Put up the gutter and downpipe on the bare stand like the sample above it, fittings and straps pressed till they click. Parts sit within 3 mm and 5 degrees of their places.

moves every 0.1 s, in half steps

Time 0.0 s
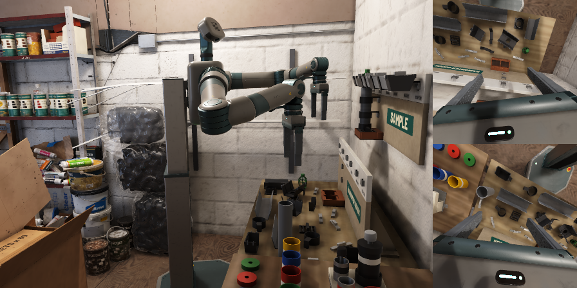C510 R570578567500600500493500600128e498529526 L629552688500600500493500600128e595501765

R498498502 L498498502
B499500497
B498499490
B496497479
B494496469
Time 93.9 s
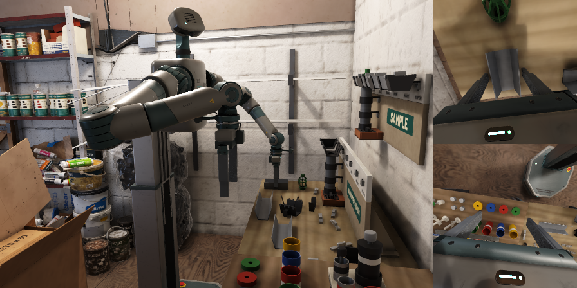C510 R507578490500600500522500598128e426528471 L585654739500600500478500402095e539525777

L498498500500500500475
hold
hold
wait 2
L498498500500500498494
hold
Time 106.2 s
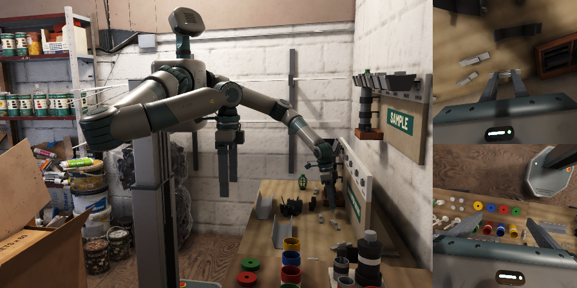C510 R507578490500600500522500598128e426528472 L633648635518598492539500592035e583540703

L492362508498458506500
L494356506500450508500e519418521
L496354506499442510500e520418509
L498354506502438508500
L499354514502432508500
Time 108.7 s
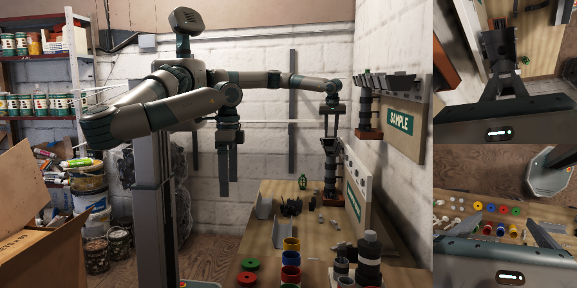C510 R507578490500600500522500598128e426528472 L649579699504598519402500522035e578501738

hold
hold
hold
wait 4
L498508500502500500500
L496518498504502500500
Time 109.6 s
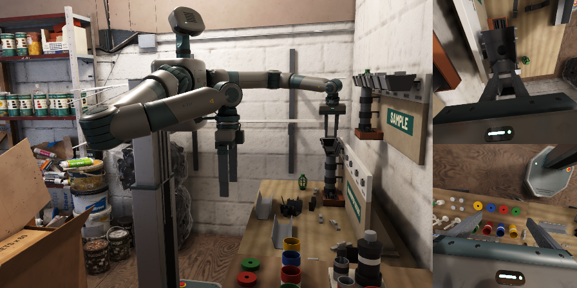C510 R507578490500600500522500598128e426528472 L649579699504598519402500522035e579502737

L496524498
L498526500
L498528502
L498532502
L498530502
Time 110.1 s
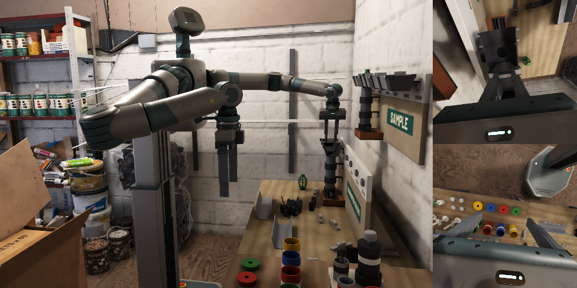C510 R507578490500600500522500598128e426528472 L649584699504598521403500523035e579504736

L498532502
L498534502
L498534502498500502500
hold
hold
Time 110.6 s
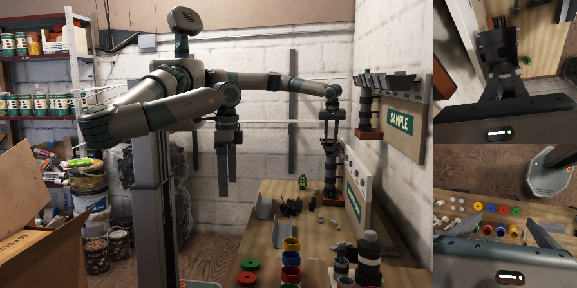C510 R507578490500600500522500598128e426527471 L649585699506597522403501523035e580505735

L496516502
L496502502498500502513
L496500502
hold
L494498502
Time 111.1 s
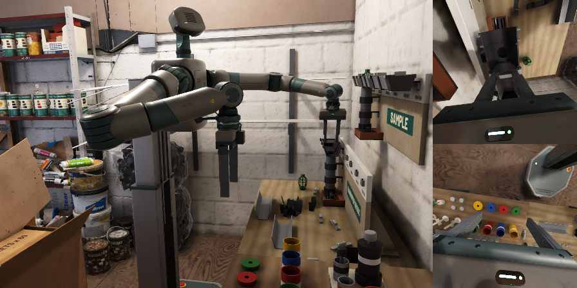C510 R507578490500600500522500598128e426528471 L649585699505598521403500523048e579505736

L494494500
L492476496
L489458485
L468454460498502502500
L444462433496504502500
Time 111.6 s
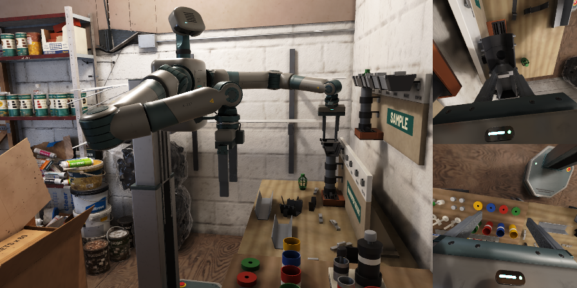C510 R507578490500600500522500598128e426528472 L646579694504598520403500523048e579502737

Re504494496 L423476412494506502500e502484494
L409490401494506502492
L405508399492506504500
L407526401490508505500
L417556411490508505500
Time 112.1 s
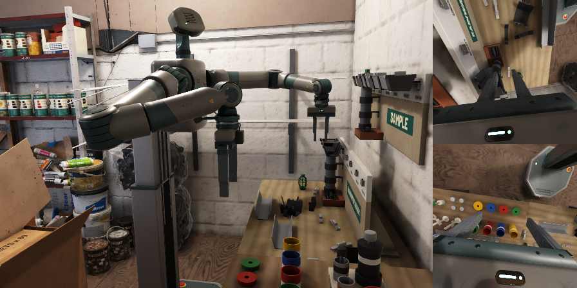C510 R507578490500600500522500598128e426528471 L626580672504599515404500529040e580501735

L430582424490510505500
L447610443490510505500
L464624462488510503500
L479634479488508503500e497572490
L488636491488508503500e495570490
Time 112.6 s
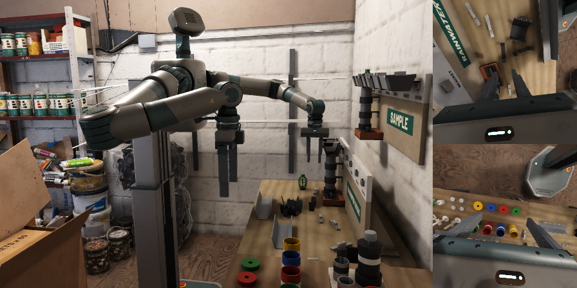C510 R507578490500600500522500598128e426528471 L617602661502600508406499535040e581515731

L496636498490508501500
L498632500490508501500
L498626500492508500500
L498618500494506500500
L498598500496504500500
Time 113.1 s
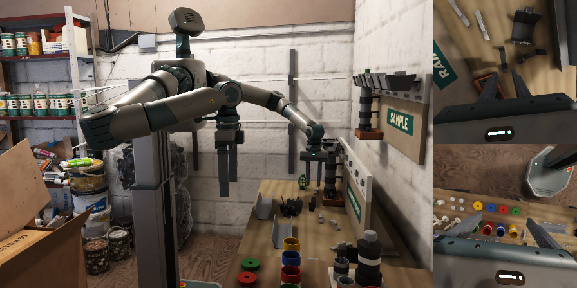C510 R507578490500600500522500598128e426528471 L617632660500600501409499540040e579530728

L498574502
L500542502
hold
hold
L498498502
hold
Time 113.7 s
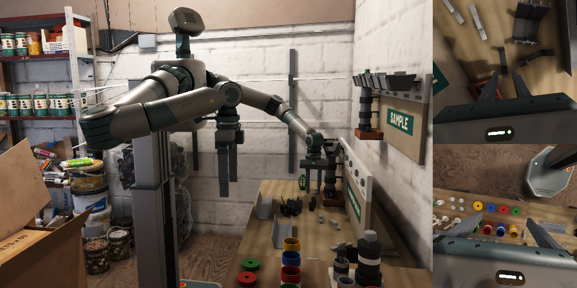C510 R507578490500600500522500598128e426528471 L617642660500600500409500541040e578536726

L498502502
L500520500
L502544500
L502560500498500500500
L502562500
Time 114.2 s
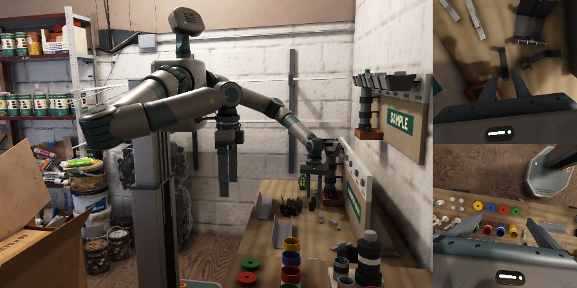C510 R507578490500600500522500598128e426528471 L617651660500600500409500541040e577540723

L500554502
L500542502
L498526502
hold
hold
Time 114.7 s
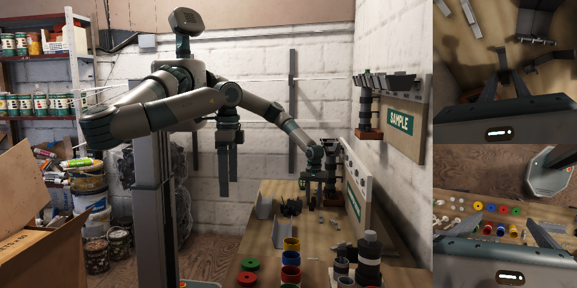C510 R507578490500600500522500598128e426528471 L617658660500600500409500541040e576545720

L500498502500500498473
hold
hold
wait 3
L498476502
L500450500
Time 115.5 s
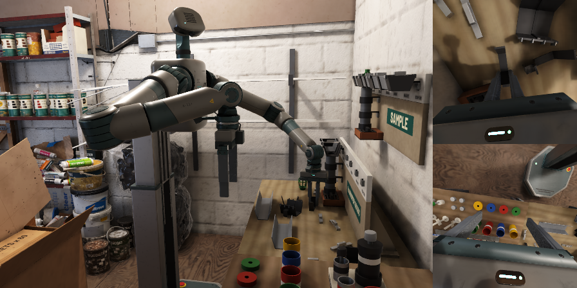C510 R507578490500600500522500598128e426528471 L617658660501600500409501541021e576545720

L506420498e515452517
L510402495
L514388493
L519382489500502502500
L521380487500514502500
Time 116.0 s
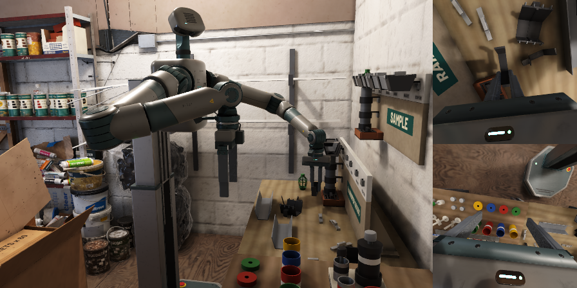C510 R507578490500600500522500598128e426528471 L620636658501600500409501541021e579532725

L521380489500532502500
L521384489500558500500
L521388489500580500500
L521394489500594500500
L523400489502598500500
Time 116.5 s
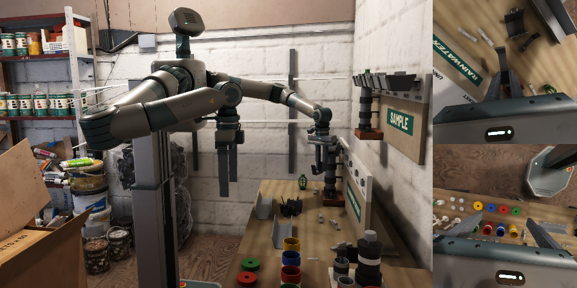C510 R507578490500600500522500598128e426528471 L625610655501600499437501578021e582518726

L527404489502598500500
L535408486500598500500e515446475
L551416483500594500500
L565428482500586500500
L567458482500562500500
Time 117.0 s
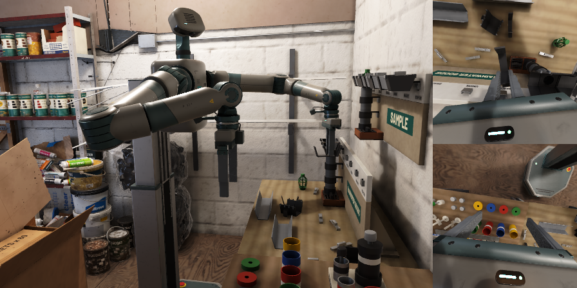C510 R507578490500600500522500598128e426528471 L635590652500600499506501600021e586507720

L557488487500536498500
L534504494
hold
hold
L498498502500500500500
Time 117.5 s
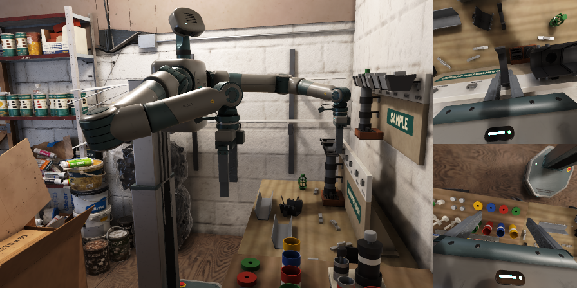C510 R507578490500600500522500598128e426528471 L643589650500600500522500598021e587507714

hold
hold
hold
L498498504
hold
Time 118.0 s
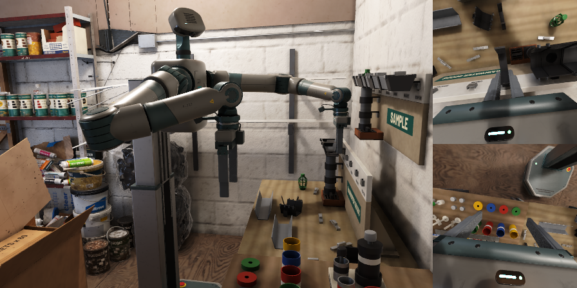C510 R507578490500600500522500598128e426528471 L643589649500600500522500598021e588507713

hold
hold
hold
L508498500
L516500501
L518506499
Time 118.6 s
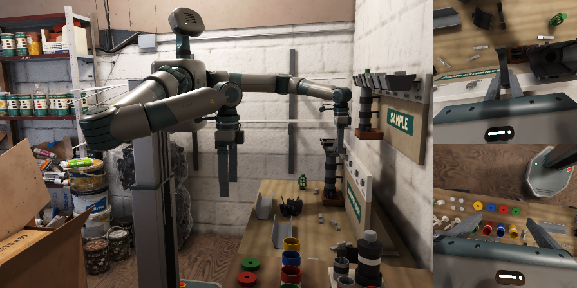C510 R507578490500600500522500598128e426528471 L644589649500600500522500598021e588508712

L512512501500500498500
L504520502
L500524504
L498528504
L498528502
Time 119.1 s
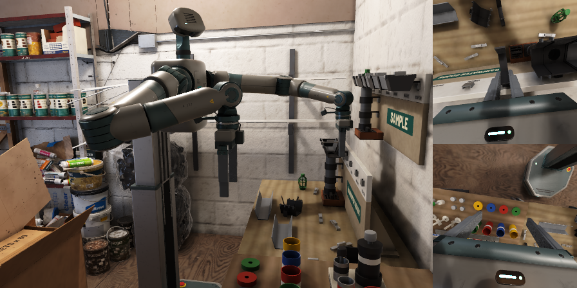C510 R507578490500600500522500598128e426528471 L646594649501600500522500598021e588510711

L498532502
L500534502498500498500
L498536504
L498544504498500496500
L498546506
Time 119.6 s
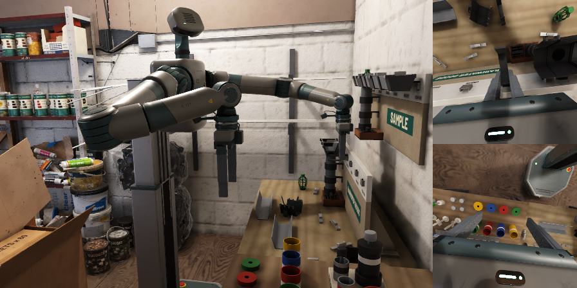C510 R506578490500600500522500598128e426528471 L646597649501600500522500598021e588512709

hold
hold
L498522504
L498502502500500500513
L498498502
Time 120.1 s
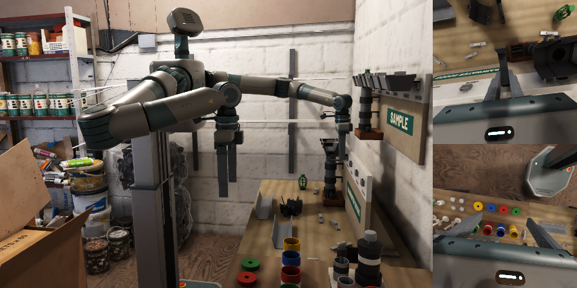C510 R507578490500600500522500598128e427527471 L646597649503600499522500598021e588513710

hold
hold
hold
hold
hold
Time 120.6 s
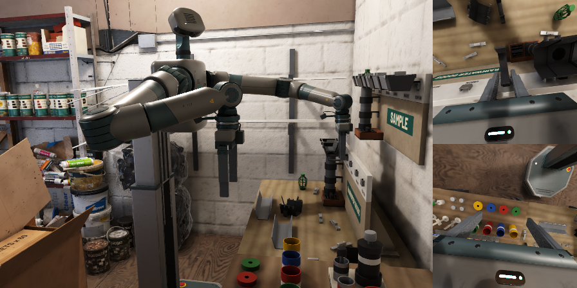C510 R507578490500600500522500598128e426528471 L647597649503600499522500598034e588512711

hold
L498494502
L498476502
L496454502
L496434504
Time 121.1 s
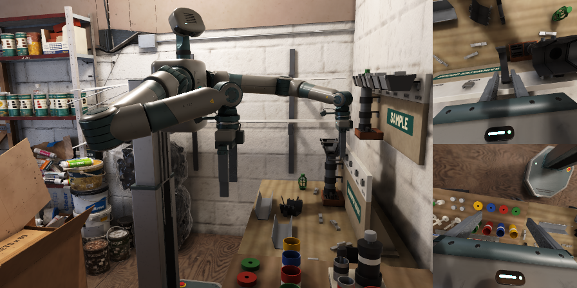C510 R507578490500600500522500598128e426528471 L646592648503600499522500598034e588510711

L490426505498498500500
L463432512498492502500
L433448516496484506500
L403468523492476508500e478478575
L387486524489468511540e471490583
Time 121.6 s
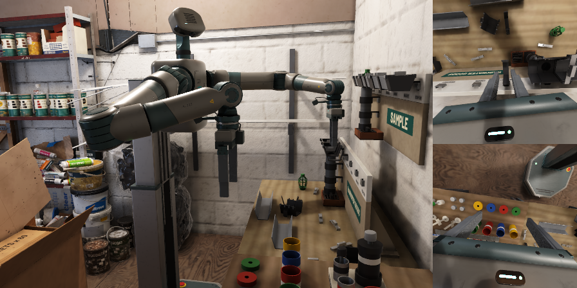C510 R507578490500600500522500598128e426528471 L634580651501600496511504599034e585503721

L377510521489462513540
L375534515489456517540
L382562504489452519528
L390584492487448521500
L403604483489444525500
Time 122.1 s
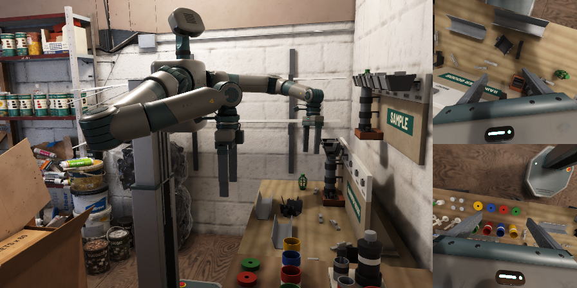C510 R507578490500600500522500598128e426528471 L608591652491599486475511596098e579509737

L415614477488444527500
L425618474490446528500
L433620472493448526500e486574497
L439616473495452524500e489572489
L443614473495458522500e489572483
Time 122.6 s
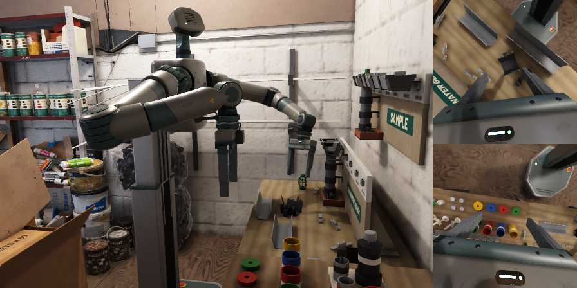C510 R507578490500600500522500598128e426528471 L593618646479594474436507577098e575525738

L445614473495464520500e487574481
L449610473497468518500
L459594476497478512500
L471570480500486508500
L485538489
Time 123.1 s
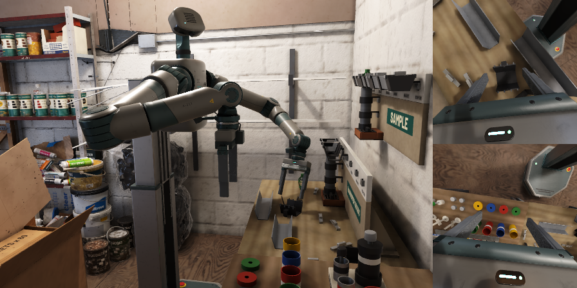C510 R507578490500600500522500598128e426528471 L583640640474591469422500563098e573540733

hold
L498502502
hold
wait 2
L492520494
L487544485
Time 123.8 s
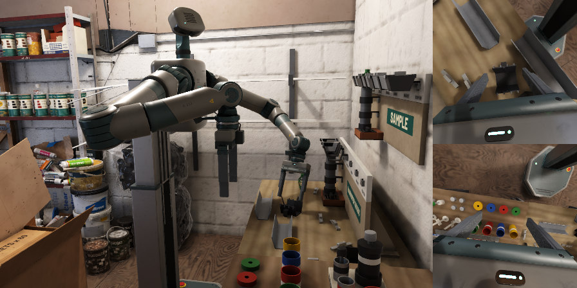C510 R507578490500600500522500598128e426528471 L583641640474591468422500563098e572542732

L481564479
L481566477498500498500
L483558481
L487544485
L490526493
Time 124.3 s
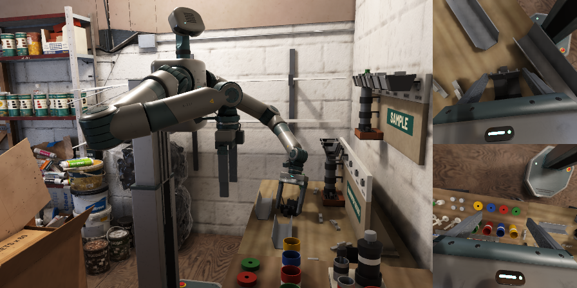C510 R507578490500600500522500598128e426528471 L579655635475591468422500563098e571551726

hold
hold
L500498502500500500473
hold
hold
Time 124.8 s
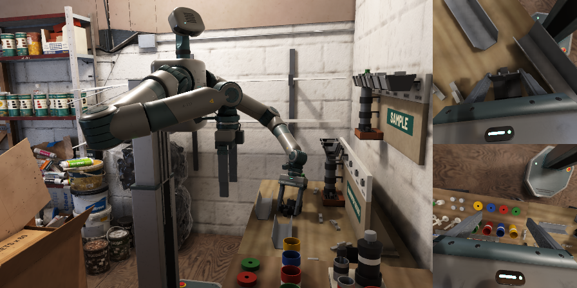C510 R507578490500600500522500598128e426528471 L579657634475591468422500563079e571552725

hold
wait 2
L506476508500498500490
L515454513502492500500
L532434510510472499500
L542428502518450499500
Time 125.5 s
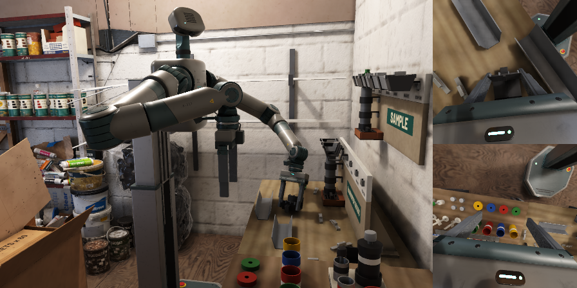C510 R507578490500600500522500598128e426528471 L582650636477592468418499558079e572548728

L552426495522428497500e512472507
L557428491522414497500e508482502
L557432489518406495500
L557434491514402493500
L555438489511400491500
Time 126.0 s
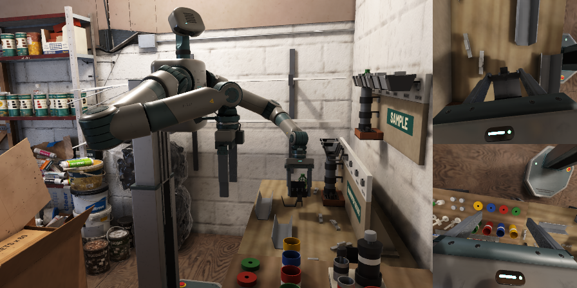C510 R507578490500600500522500598128e426528471 L594635634498597475400497496079e574543728

L555438489507398490500
L555438489501398488500
L555436489497400486500
L557434487491400483500e510506472
L561428485487402483500e516494465
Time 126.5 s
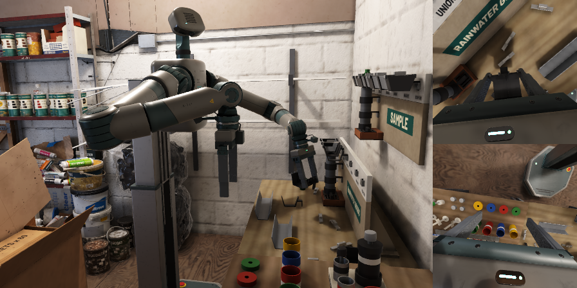C510 R507578490500600500522500598128e426528471 L606622631521596483427504432079e575544724

L569416482483412483500e520486461
L575406480483424483500e522480457
L579398476487450487500e526468459
L582394474e532450456
L582398472
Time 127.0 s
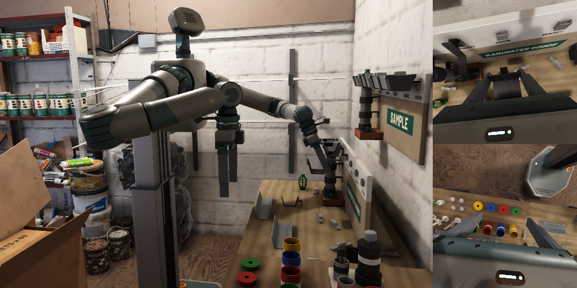C510 R507578490500600500522500598128e426528471 L624600625540591491477500403079e581538715

L580406472
L565436478
L549466485
L527490491
hold
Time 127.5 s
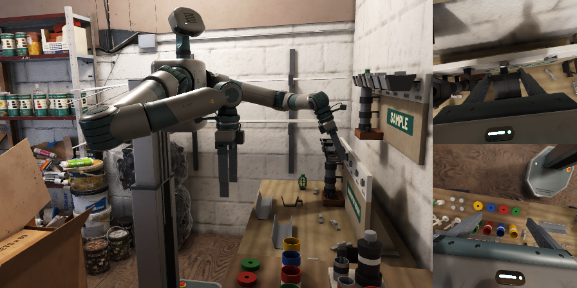C510 R507578490500600500522500598128e426528471 L638588620540591491478500403079e585530708

hold
hold
hold
hold
hold
L508498500
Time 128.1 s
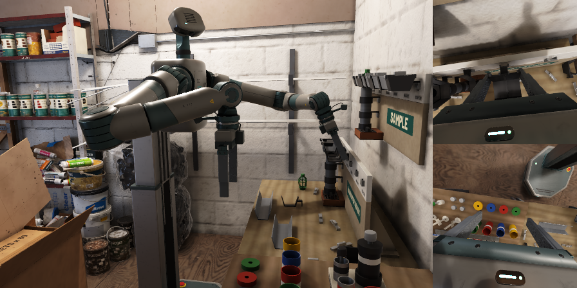C510 R507578490500600500522500598128e426528471 L638588620540591490477500403079e585530708

L518500499500498500500
L518504497
L512510499
L504518502500500498500
L500524504
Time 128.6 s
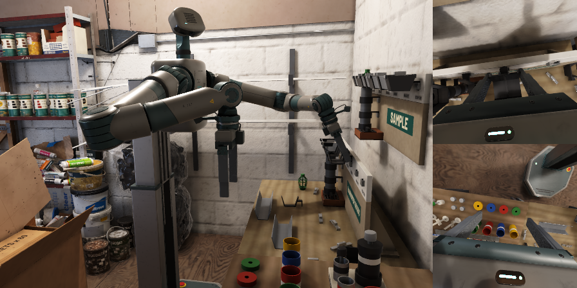C510 R507578490500600500522500598128e426528471 L642590619540591491478500402079e585530706

L498528504
L498528504
L500530502
L498532502500500498500
L498534502
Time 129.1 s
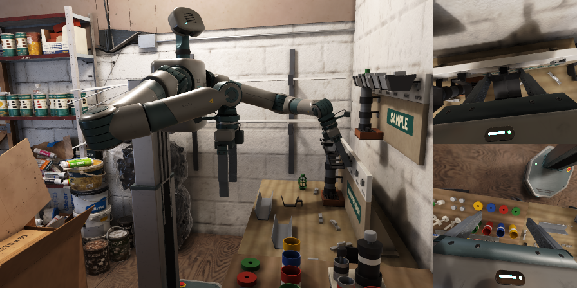C510 R507578490500600500522500598128e426528471 L642595619541591491478500402079e585533705

L498544504498500496500
L498546504
L496546504
hold
hold
hold
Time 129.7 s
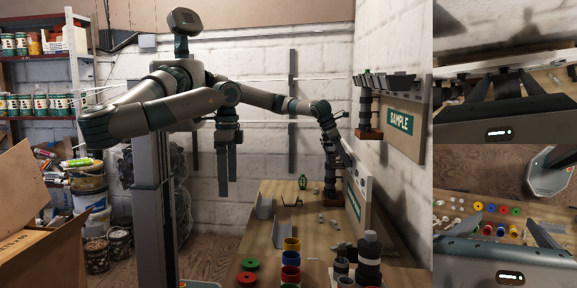C510 R507578490500600500522500598128e427527471 L642595619543590491478500402079e584534705

L498522504
L498502504500500502513
L498498504
hold
hold
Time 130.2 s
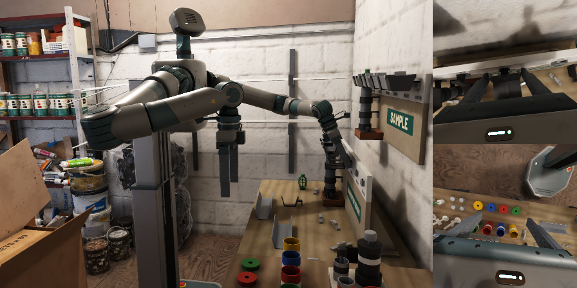C510 R508578490500600500522500598128e426528471 L642596619542590491478500402092e584534705

L492488504
L486474505
L480456507
L469436508
L459424510
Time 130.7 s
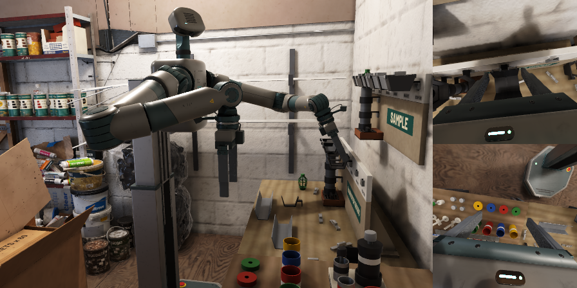C510 R507578490500600500522500598128e426528471 L638587620542590491478500402092e585531708

L435428514e505464522
L413446519
L395480512
L392514496500500500503
L401542477
